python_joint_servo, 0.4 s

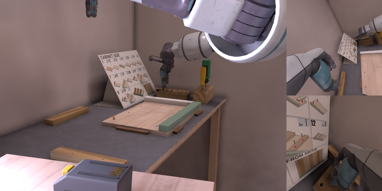R joints 104 26 -96 48 55 -63 74, 1013 -314 899, 0 1 -100, 78 -62 0, 6, tips 24 39 133, 26 76 135, 9 54 92. L joints 144 59 -101 101 97 -68 19, 732 278 1313, 0 1 -100, -91 41 0, 46, tips 21 -25 153, 29 -91 154, 6 -92 155. Torso joints 484. Base. Camera -450 855 1259, 80 -56 -21, -57 -82 0
right.servo_j([1.809, 0.457, -1.677, 0.844, 0.954, -1.093, 1.292])
right.gripper.move(0.006)
right.move_thumb(0.024, 0.039, 0.133)
right.move_index(0.026, 0.076, 0.135)
right.move_middle(0.009, 0.054, 0.092)
left.servo_j([2.517, 1.036, -1.771, 1.763, 1.693, -1.182, 0.335])
left.gripper.move(0.046)
left.move_thumb(0.021, -0.025, 0.153)
left.move_index(0.029, -0.091, 0.154)
left.move_middle(0.006, -0.092, 0.155)
torso.move(0.484)
base.move(0.000, 0.000, 0.000)

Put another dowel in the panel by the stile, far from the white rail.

right.servo_j([1.796, 0.451, -1.674, 0.831, 0.946, -1.081, 1.295])
right.move_middle(0.009, 0.055, 0.092)
left.gripper.move(0.047)
left.move_thumb(0.022, -0.024, 0.153)
